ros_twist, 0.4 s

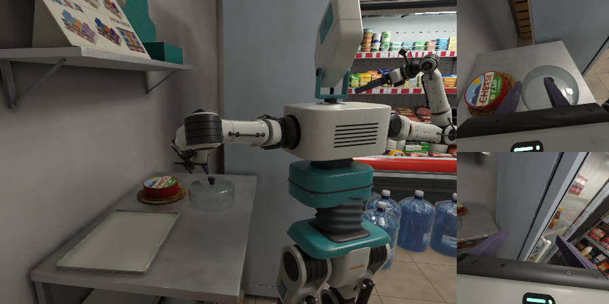R 296 -365 493, 88 32 -36, 40 -89 19, 128. L 355 419 154, 68 -35 -64, -46 -89 0, 60. Base. Camera -741 651 525, 92 -31 -25, -32 -95 -1

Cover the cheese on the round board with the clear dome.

right_twist: {linear: {x: 0.000, y: 0.000, z: 0.000}, angular: {x: 0.00, y: 0.00, z: 0.00}}
right_gripper: {position: 0.128}
left_twist: {linear: {x: -0.039, y: -0.079, z: 0.026}, angular: {x: -0.11, y: -0.16, z: -0.45}}
left_gripper: {position: 0.060}
cmd_vel: {linear: {x: 0.000, y: 0.000}, angular: {z: 0.000}}
